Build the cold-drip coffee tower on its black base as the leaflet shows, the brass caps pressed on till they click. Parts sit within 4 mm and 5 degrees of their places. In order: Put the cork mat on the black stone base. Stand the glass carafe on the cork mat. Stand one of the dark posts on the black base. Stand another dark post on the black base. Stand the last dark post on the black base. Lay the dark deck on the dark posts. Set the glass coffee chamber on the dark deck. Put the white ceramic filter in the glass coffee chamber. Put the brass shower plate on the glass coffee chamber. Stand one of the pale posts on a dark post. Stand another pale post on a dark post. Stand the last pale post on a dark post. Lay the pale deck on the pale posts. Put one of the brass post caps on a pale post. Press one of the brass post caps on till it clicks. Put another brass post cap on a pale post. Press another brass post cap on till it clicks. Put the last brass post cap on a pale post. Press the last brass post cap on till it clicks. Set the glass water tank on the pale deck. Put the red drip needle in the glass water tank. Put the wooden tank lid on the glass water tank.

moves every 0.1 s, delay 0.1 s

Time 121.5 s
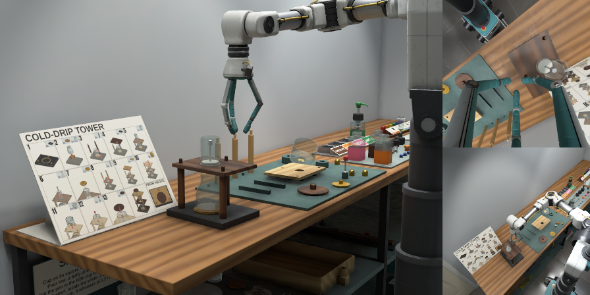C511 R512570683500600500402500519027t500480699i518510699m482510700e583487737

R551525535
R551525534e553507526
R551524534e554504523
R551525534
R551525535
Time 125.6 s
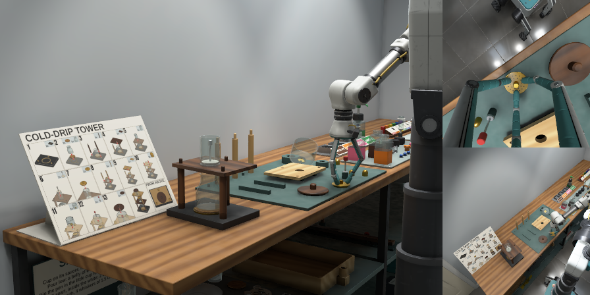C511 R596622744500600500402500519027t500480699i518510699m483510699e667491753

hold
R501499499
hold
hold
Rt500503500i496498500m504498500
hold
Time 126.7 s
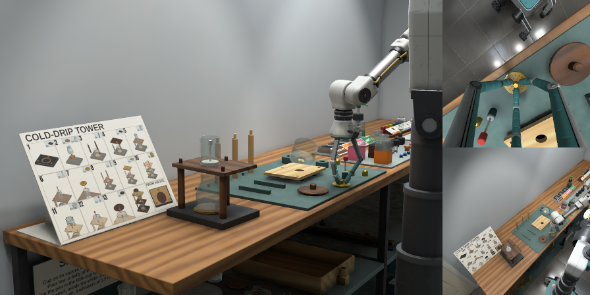C511 R596622744500600500402500519014t500486699i511506699m489507699e667491753

Rt500504500i496498500m504498500
Rt500501500i499499499m501499499
Rt500505498i492496497m508495497
Rt500510496i486492494m514492494
Rt500513495i483490492m517490492
R500495498
R500487498i484490493m516491493
R500480499
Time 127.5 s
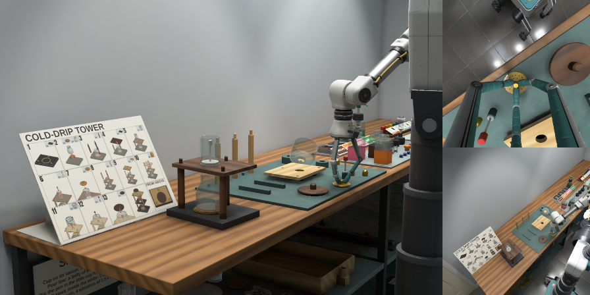C511 R596621744500600500402500519008t500488698i509505699m492505699e667491753

R501478498
R500482498
hold
R500495499
hold
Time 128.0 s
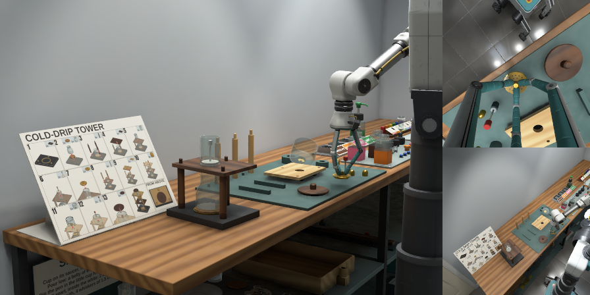C511 R596614744500600500402500519008t500488698i509505699m492505699e671489752

hold
R490493491
R479487482
R465479473
R457475467e468506507
R453473464e461504508
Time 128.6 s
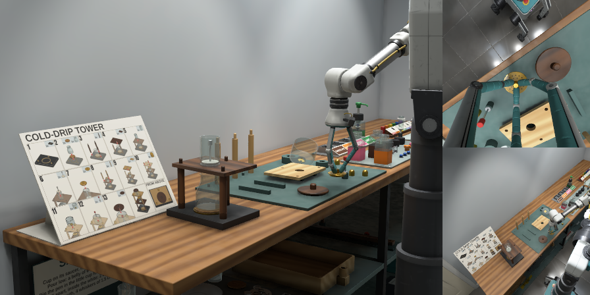C511 R590611740500600500402500519008t500488698i509505699m492505699e667490753

R452472463e458504507
R452472463
R452471463
R452471463
R452472463
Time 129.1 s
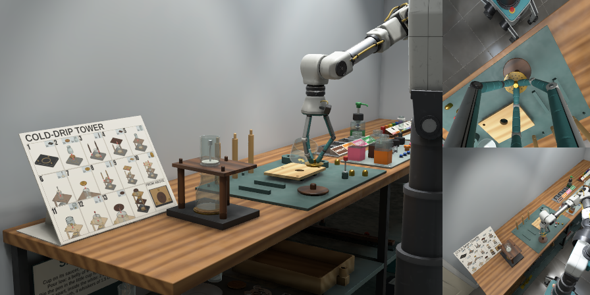C511 R568599724500600501402500519008t500488698i509505699m492505699e646493756

R452472463499500500500
R452472463e448497494
R451471463e446494491
R452472463e445493488
R452472463
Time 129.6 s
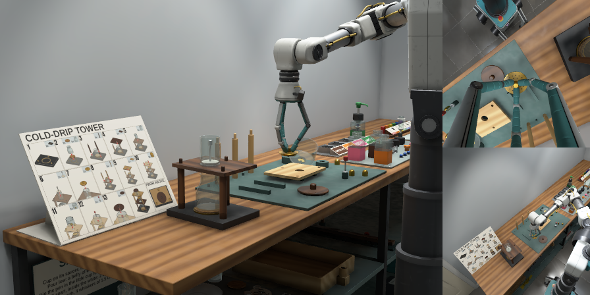C511 R546587708500600500402500519008t500488698i509505699m492505699e622493754

R452471463
R453471463
R452471463
R452472463
R452472463e453487472
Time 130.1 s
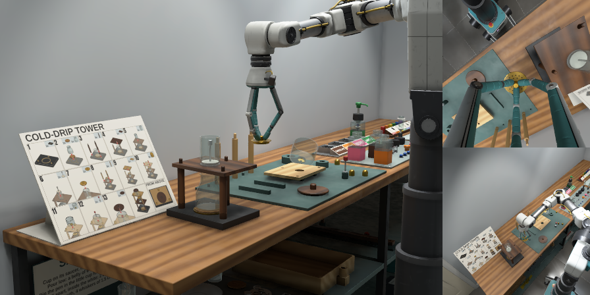C511 R524575692500600500402500519008t500488698i509505699m492505699e597490746

R455473464
R458475467
R466482473i484489493
R473488479
R475494480
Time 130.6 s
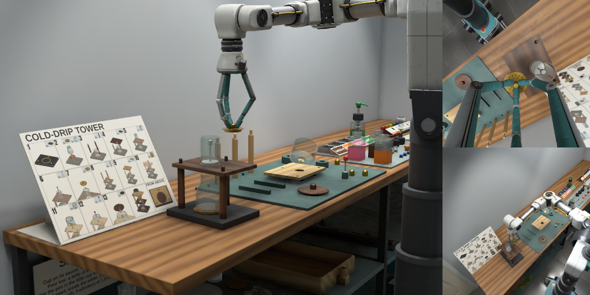C511 R504564677500600500402501519008t500488698i509505699m492505699e577485732

R474497479
R473498477
R474499479
R483499485
R492499492
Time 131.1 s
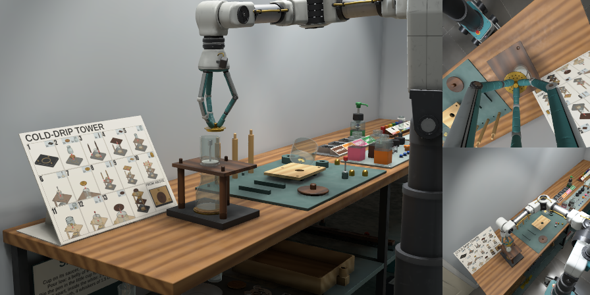C511 R492563668500600500402500519008t500488698i509505699m492505699e567485721

hold
R501498499
hold
R501499499
R500504499
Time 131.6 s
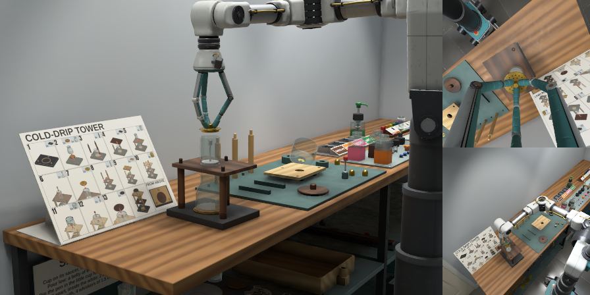C511 R490563667500600500402500519008t500488698i509505699m492505699e565485719

R500510500501500500500e497502497
R499513500
R500512499
R500507498
hold
